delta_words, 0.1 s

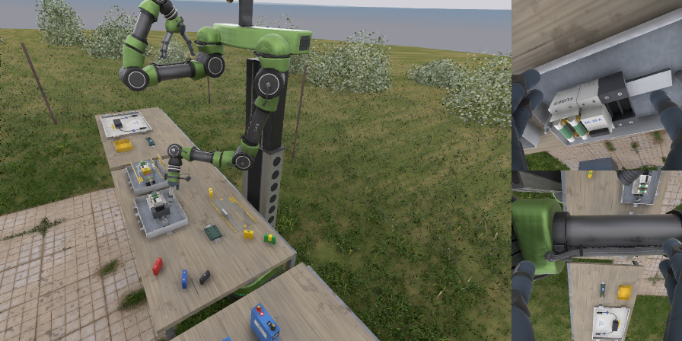R -356 168 1268, 0 100 0, -75 0 -66, 126, tips 0 -75 146, 12 74 147, -12 74 147. L -399 817 1016, -16 99 2, 9 3 -100, 112, tips 0 65 145, 12 -64 146, -12 -64 147. Base. Camera 1800, 2 54 84, 100 -4 0

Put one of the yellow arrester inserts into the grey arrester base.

R right 0 tipaway 0 L right 25 up 3 away 20 tipaway 5 ccw 20 tipleft 7 open 1t500500500i500499500m500500500 B500500500
